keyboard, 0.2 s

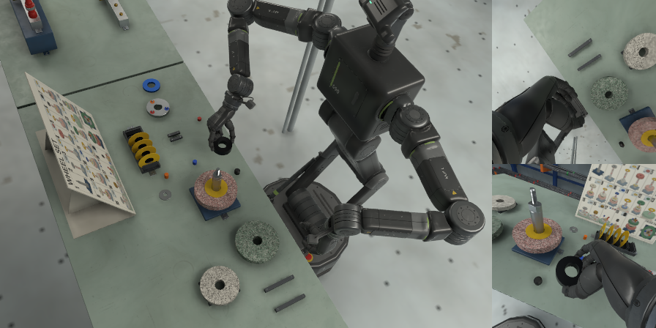R 66 1348 999, 19 91 -36, -88 0 -48, 43, tips 14 8 124, 15 87 126, 6 44 63, -10 41 57, -22 41 52. L 321 1247 607, -43 65 62, -32 -76 57, 43, tips 15 -18 125, 21 -76 125, 4 -76 125, -12 -77 122, -28 -79 109. Base. Camera 2294, 9 82 56, 99 -11 0

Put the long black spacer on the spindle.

R> a3 r36 s29 x16 ring 0 2 -1 little 0 1 -1
